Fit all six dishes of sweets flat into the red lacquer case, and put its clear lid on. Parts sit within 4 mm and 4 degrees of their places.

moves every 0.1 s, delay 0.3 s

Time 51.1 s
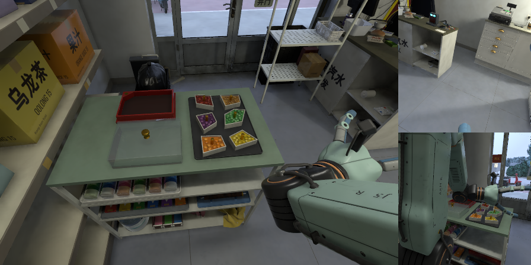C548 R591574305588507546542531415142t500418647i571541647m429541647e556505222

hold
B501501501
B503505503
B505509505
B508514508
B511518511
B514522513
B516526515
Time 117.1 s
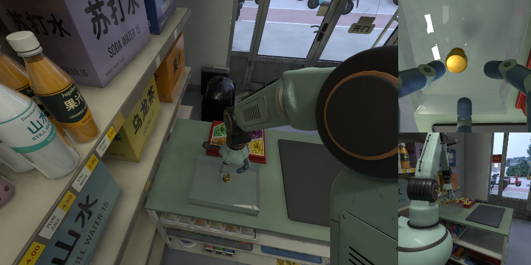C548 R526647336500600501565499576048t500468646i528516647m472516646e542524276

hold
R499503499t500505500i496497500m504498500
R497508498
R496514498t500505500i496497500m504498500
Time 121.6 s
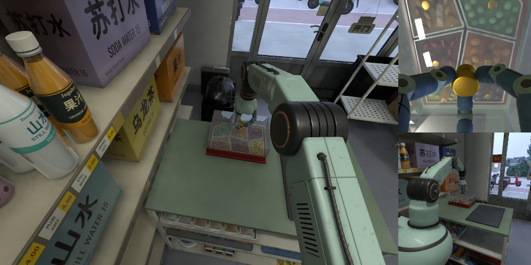C548 R545644392500600501565499576024t500481647i518512647m483510646e549563306

R500504499
R500504500i485492493
R500504500
R500504500
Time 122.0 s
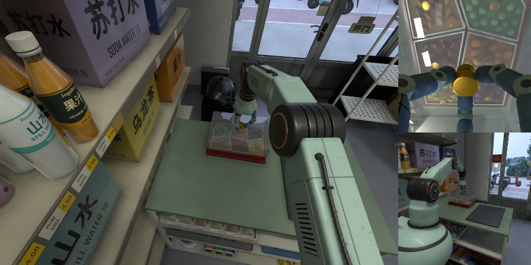C548 R544646391500600500564500577024t500481647i518512647m483510646e548565306

R500504500
R500504499
R500503499
R500503500
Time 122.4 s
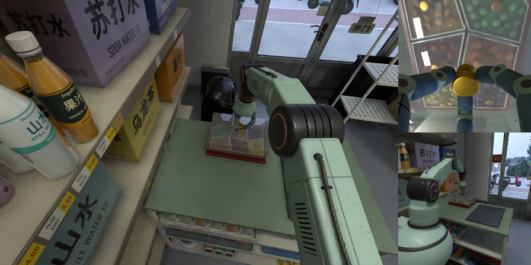C548 R544648391500600500564500577024t500481646i518512647m483510646e548565307

R500504500
R500504500
R500503500
R500503500
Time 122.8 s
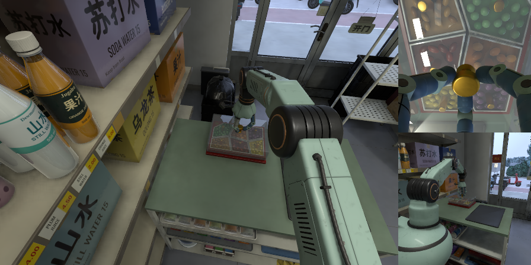C548 R544650391500600500564500577024t500481646i518512647m483510646e548566307

R500504500
R500504500
hold
hold
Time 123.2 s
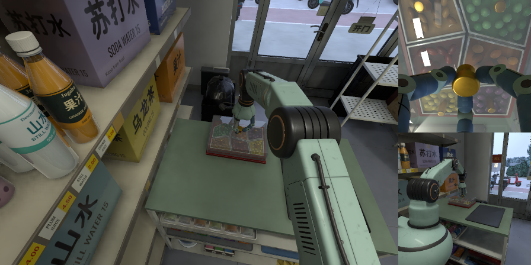C548 R544652391500600500564500577024t500481646i518512647m483510646e548567307

Rt500506498i492495497m507497498
Rt500499500i500499500m500499500
R500499500t500498500i502501500m498501500
R500496499t500496500i503502500m497502500
R500486499501500500500t500489500i508505500m491505500
R500475498503500500500t500478500i519510499m481511500
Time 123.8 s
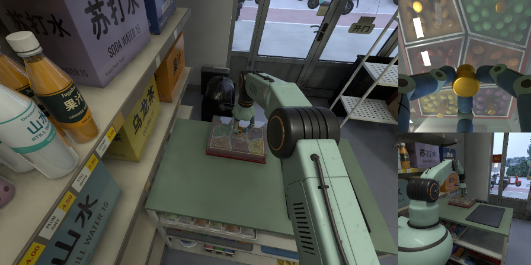C548 R544653392500600501564500577027t500480647i519513647m482511647e548568308

R500465492509500500500t500472500i524513499m475514500
R500461486516500501500i519509500
R501457481520500501500i510505500
R501459479521500501500
